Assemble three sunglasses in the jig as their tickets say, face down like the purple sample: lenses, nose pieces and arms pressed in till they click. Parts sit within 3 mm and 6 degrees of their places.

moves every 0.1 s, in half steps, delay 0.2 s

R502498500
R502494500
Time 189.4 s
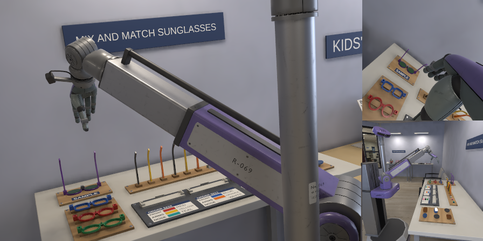C513 R422555514500600500461500592093t515490622i521603619m504605623r487605619l472601598e455517480

R504484500e498486498
R504472498e500474500
R504458500e500460498
R502448500e496454502
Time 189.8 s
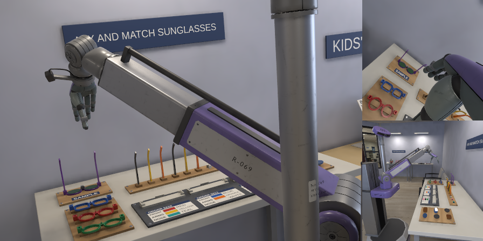C513 R422552514500600500461500592093t515490622i521603619m504605623r487605619l472601598e456514480

R502446500e496450500
R502446498e498450500
R504452498e498456498
R504456500e500458500
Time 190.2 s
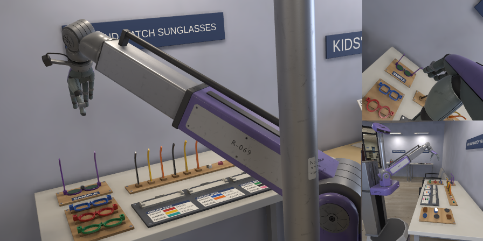C513 R422541514500600500461500592093t515490622i521603619m504605623r487605619l472601598e455504480

R502456500e498458500
R502454500e498456500
R502450500e498452500
R504452500e500454500
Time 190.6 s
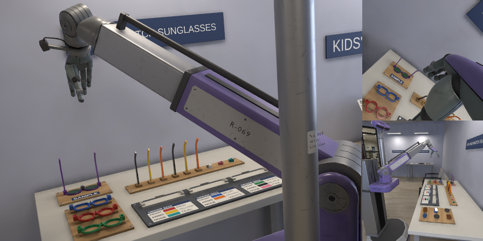C513 R422532514500600500461500592093t515490622i521603619m504605623r487605619l472601598e455495480

R504456500e500458500
R504456498e500458498
R502456498e498458498
R502462500e498462498
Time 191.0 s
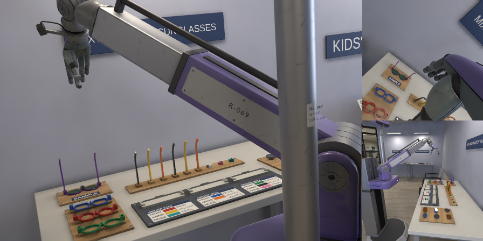C513 R422523514500600500461500592093t515490622i521603619m504605623r487605619l472601598e455485480

R502474500e498476500
Re498490498
hold
hold
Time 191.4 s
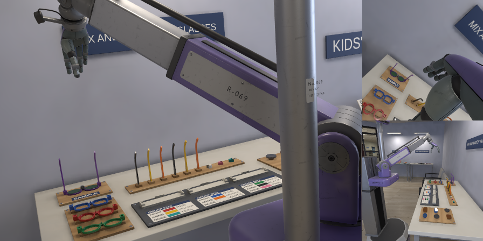C513 R422518514500600500461500592093t515490622i521603619m504605623r487605619l472601598e455480480

hold
hold
B499499500
B497490500
B493477500
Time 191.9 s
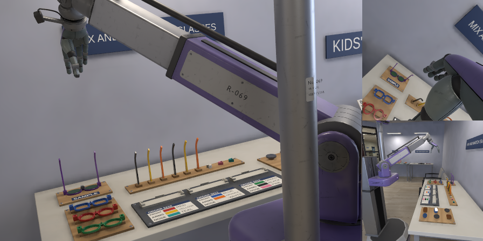C513 R422518514500600500461500592093t515490622i521603619m504605623r487605619l472601598e455480480

B490469500
B490472499
B494485500
hold
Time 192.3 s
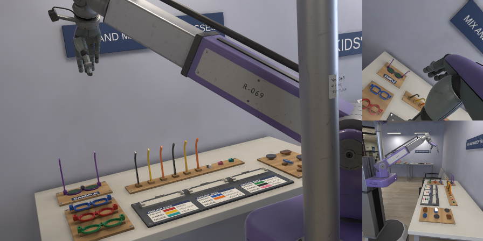C513 R434517516500600500461500592093t515490622i521603619m504605623r487605619l472601598e467480481

hold
hold
hold
hold
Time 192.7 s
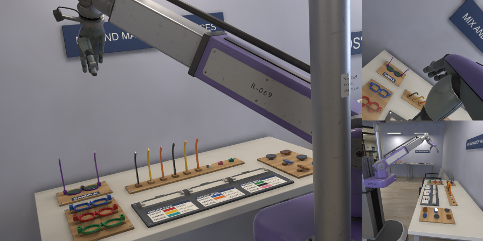C513 R433518515500600500461500592093t515490622i521603619m504605623r487605619l472601598e467480481

hold
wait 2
Rr500499500
Ri501500500m501500500r500485503l500495503
Ri502500500r500456498l502473507
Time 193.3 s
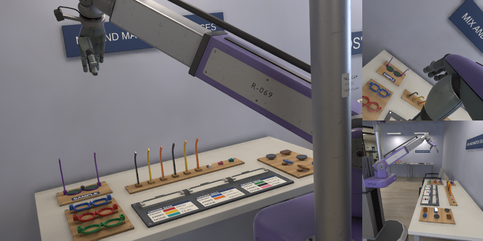C513 R434518515500600500461500592093t515490622i521603619m504605623r487604620l472601599e467480481

Ri502500500m502500500r503436474l506447497
Rr504447459l509443475
Rr503474467l508462467
Rr501492481l504485479
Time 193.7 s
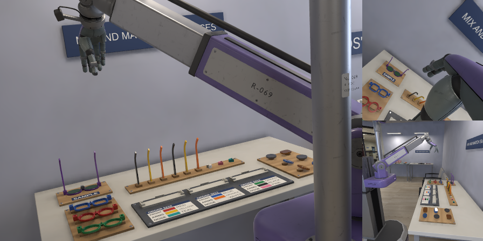C513 R434518515500600500461500592093t515490622i523603619m506605623r490539598l477549597e467480481

Rr500498494l502496489
R504502500t500502500i500499500m500499500r501498495l502498495
R502530502t500505500i500496501m500495500
R500562506t500508500i500493502m500492500
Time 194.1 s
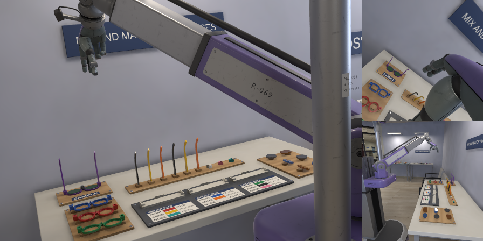C513 R434518515500600500461500592093t515491622i523603619m506605623r491532580l481533572e468480481

R497588508t500510500i500491503m500490500r500500499
R495600510t500510500i500492502m500489500
R495604510t500511500i500491502m500489500
R495606510t500504500i500493501m500495500
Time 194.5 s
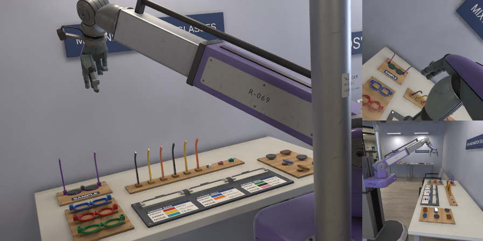C513 R433535517500600500461500592077t515502622i523594622m506593623r492531578l482532571e467495482

R497604508500498500500t500502500m500496500
R497606508t500501500
R495602510t500502500
R495604510t500502500i500497500m500498500
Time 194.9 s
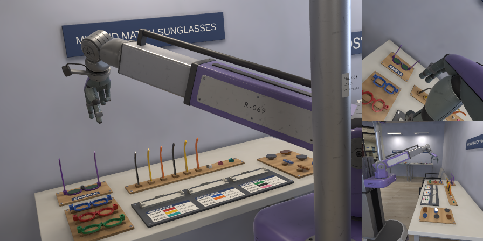C513 R431557519501600500460500592065t515507622i523587623m506587623r492531578l482532571e467515483

R495604510t500513499i500492500m500493499r500499497l501500497
R497604508t499500500i500501500m500501500r499500500l501500500
R497604510500498502500t500497500l500500501
R497604510m500504500r500501501
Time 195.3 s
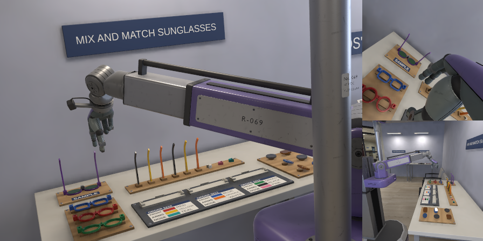C513 R430583521501600500460500592056t515513622i523584623m506584623r491531578l482532570e466534485

R495602510i500501500
R495602508
R497596508
R497590508
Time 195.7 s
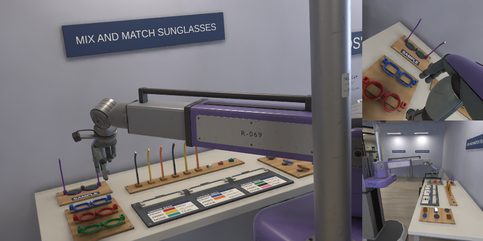C513 R428602523500600500459500591062t515509622i523586623m506586623r492532578l481532571e465553487

R500576504
R502562502
R502534500
R502510500
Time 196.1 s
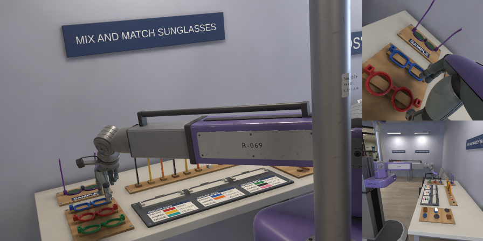C513 R428621524500600500459500591063t515509622i523586623m506586623r492532578l481532571e464567488

hold
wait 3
R504496498
hold
hold
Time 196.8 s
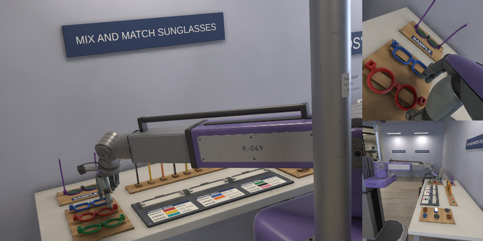C513 R428621524500600500459500591063t515509622i523586623m506586623r492532578l481532571e464568488

R502496500
hold
R502500500t500501500m500499500
R498516498
R494532496502498500500
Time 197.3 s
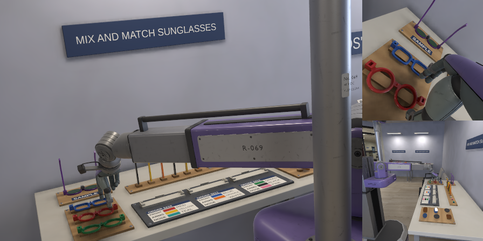C513 R428621524500600500459500591062t515509622i523586623m506586623r492532578l481532571e465568488

R496536496
R500530498
R502518498
hold
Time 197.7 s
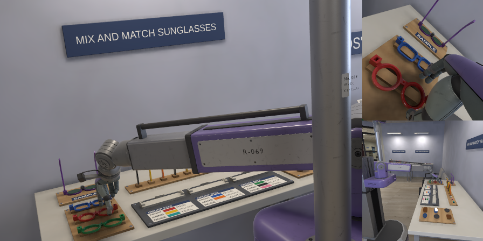C513 R427628523500600500458500591061t515510622i523586623m506586623r492532578l481532571e464574487

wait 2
Rt500503500i500498500m500497500
Rt500506500i500494500m500493500
Rt500509500i500491500m500491500
Rt500509500i500490500m500490500
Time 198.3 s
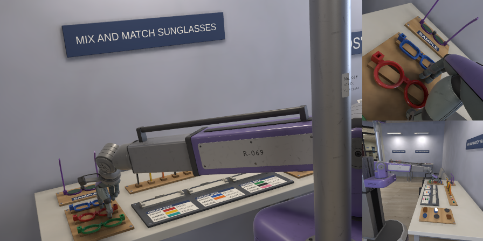C513 R427629523500600500458500591058t515511622i523585623m506584623r492532578l481532571e464575487

Rt500507500i500491500m500495500
Rt500494500i500503500m500499500
Rt500504498i500498499m500498499r500499498l501500499
Rt501514497i499494499m500494498r500499496l502500497
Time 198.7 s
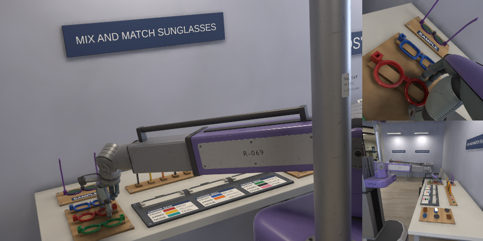C513 R427629523500600500458500591047t515515623i524578623m506575623r492532578l481532571e464575487

Rt502522495i499488499m500489497l502499496
Rm500489497r500499496l502499496
R502488500t501521495i499486499m500487497r500499496l502499496
R504466500i499486498r500499496l501499496
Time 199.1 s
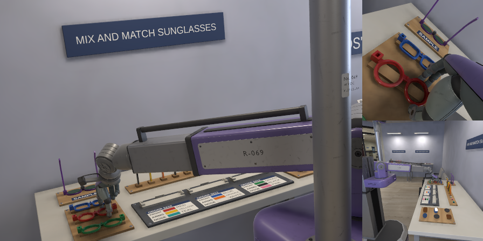C513 R427629523500600500458500591043t515517622i524577623m506574622r492531575l483531567e464575487

R518450505r500499496l501499496
R545446514t502522494r500499496l501500496
R570454524t502523494i498488498r500499496
R592472531r500499496l500500498
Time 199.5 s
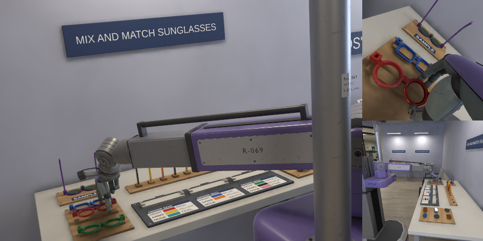C513 R429622524500600501458500591043t515516622i524576623m506572622r492529571l484530562e467568488

R603488536r500499496l500500498
R607494539
R609496537r500500497l500501499
R607498537
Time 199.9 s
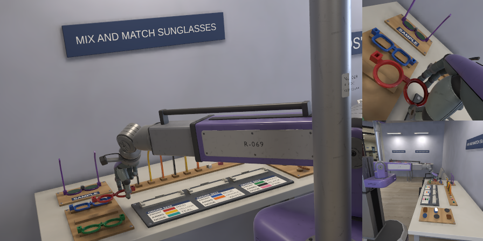C513 R448617531500600500458500591043t515516622i524576623m506572622r492528567l483530558e486565492

R603502536
R598510534r500501497
R578522526
R547540516
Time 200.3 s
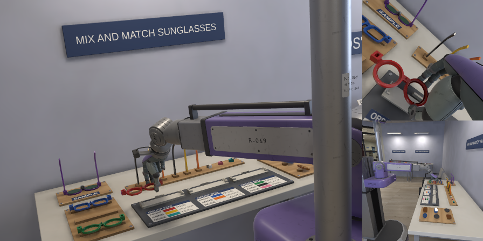C513 R470618538500600500458500591043t515516622i523576623m506572623r492528565l483531557e505566497

R521542508
R510522503
R504504500
hold
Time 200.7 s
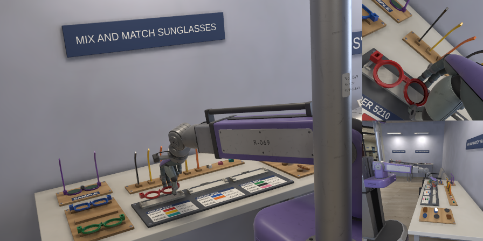C513 R478625541500600500458500591043t515516622i523576623m506572623r492529564l483531557e510571499

hold
R504508496500502502500
R506518494500504502500
R506520496500504502500
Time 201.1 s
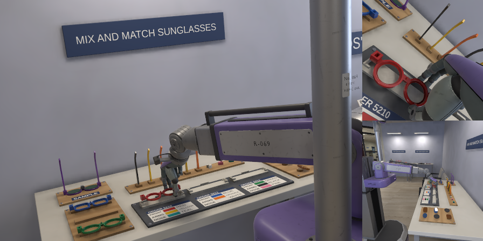C513 R479626541499600500459499591043t515516622i523576623m506572623r492529564l483531557e510572498

R504514498
R502508500
hold
hold
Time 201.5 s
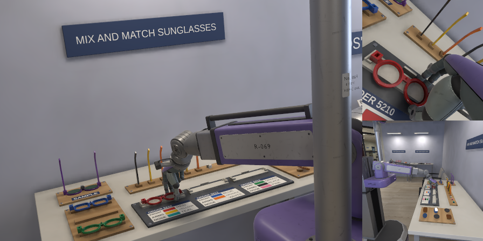C513 R479629541499600500460499592043t515517622i523576623m506572622r492529564l483531557e511575498

Rt501517496i499491499m500492497l501500500
Rt500506499i500497500m500497499r500500499l501500500
R504498498t500499500i500501500m500501500r500500501l500500501
Rr499500500l500500501
R502498500t500499500r500500499
Rt500499500i500501500m500501500r500500499
Rt500497500i500503500m500503500
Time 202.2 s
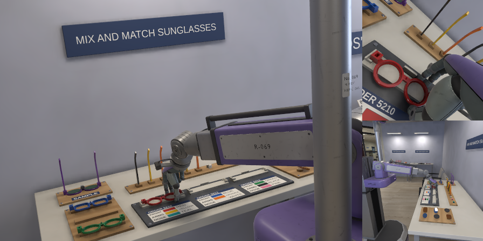C513 R479629540499600500460499592047t515514622i524578623m506574623r493529564l483531557e511575498

Rt500495500i500506500m500508500r500500503l500500503
Rt500497500i500504500m500508500r499501506l500500505
Rt500499500l500501509
Rt500501500l500501506
Rr500501503
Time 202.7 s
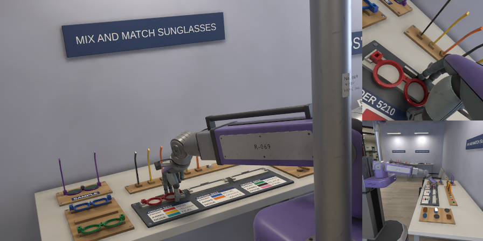C513 R479629540499600500460499592058t515510622i524583623m506583623r492530570l482531562e511575498

R502496500t500501500r500501503l500501502
Rr500501503l500501502
R502494500r499501503l500501502
R502482500l500501502
